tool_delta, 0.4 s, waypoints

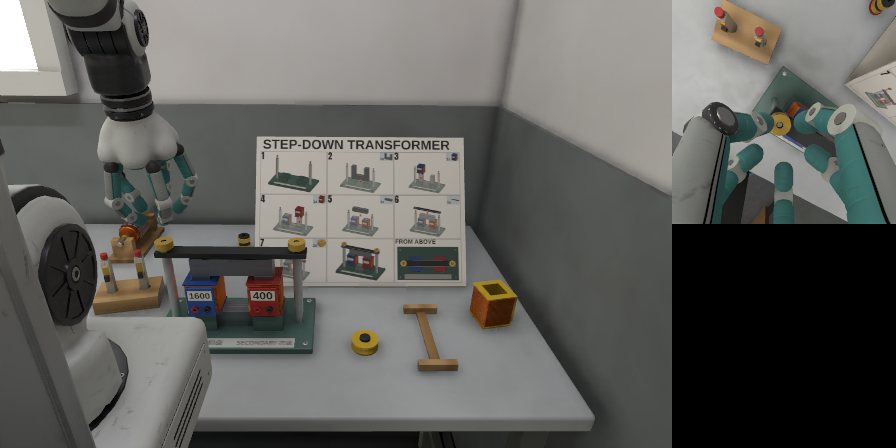R -267 261 598, -1 98 19, 95 7 -30, 40, tips 0 -28 147, 27 -9 147, 16 23 147, -17 22 146, -26 -9 147. Base. Camera 486, 0 43 90, 100 -1 0

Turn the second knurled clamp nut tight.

R501499494502505500500t500501500i500500499m500500500r500500500l500500500 B500500500
